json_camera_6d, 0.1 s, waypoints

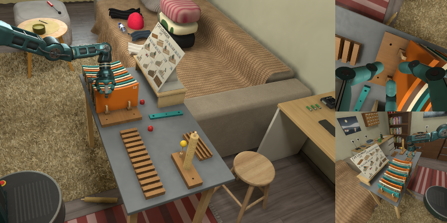R -338 -102 1606, -12 74 66, -24 -67 70, 30, tips 0 -23 153, 20 12 152, -20 12 152. Base. Camera 2014, 11 -74 -66
{"arm": {"position": [-0.338, -0.102, 1.606], "rotation": [-0.963, 0.077, -0.259, -0.242, -0.671, 0.701], "gripper": 0.030, "thumb": [0.000, -0.023, 0.153], "index": [0.020, 0.012, 0.152], "middle": [-0.020, 0.012, 0.152]}, "base": [0.000, 0.000, 0.000]}

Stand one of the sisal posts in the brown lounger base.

{"arm": {"position": [-0.338, -0.102, 1.607], "rotation": [-0.941, 0.130, -0.313, -0.318, -0.661, 0.680], "gripper": 0.048, "thumb": [0.000, -0.032, 0.153], "index": [0.028, 0.016, 0.152], "middle": [-0.027, 0.016, 0.152]}, "base": [0.001, 0.000, 0.000]}
